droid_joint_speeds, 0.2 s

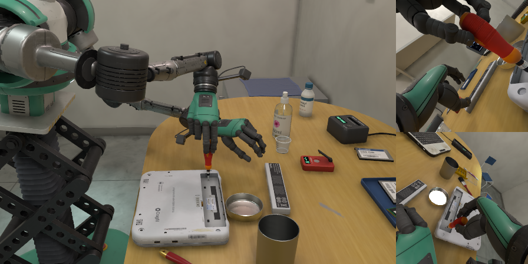R joints 91 29 -96 91 70 -116 155, 492 -168 127, -1 -1 -100, -8 -100 1, 15, tips 16 31 124, 24 59 125, 7 63 125, -10 43 56, -22 42 51. L joints 32 2 -42 76 -6 -12 8, 618 -116 70, 68 -27 -69, -45 59 -67, 44, tips 15 -17 124, 23 -76 125, 6 -76 125, -10 -40 66, -22 -39 59. Torso joints 238. Camera 439 -1012 574, 2 90 -43, 100 -3 0

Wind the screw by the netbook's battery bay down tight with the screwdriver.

[0.01, 0.01, 0.00, 0.03, -0.02, 0.02, -0.03, 1.00, 0.000, 0.000, 0.000, 0.000, 0.000, 0.000, 0.000, 0.000, 0.000, 0.000, 0.000, 0.000, 0.000, 0.000, 0.000, 0.00, 0.00, 0.00, 0.00, 0.00, 0.00, 0.00, 0.54, 0.000, 0.000, 0.000, 0.000, 0.000, 0.000, 0.000, 0.000, 0.000, 0.000, 0.000, 0.000, 0.000, 0.000, 0.000, 0.000]
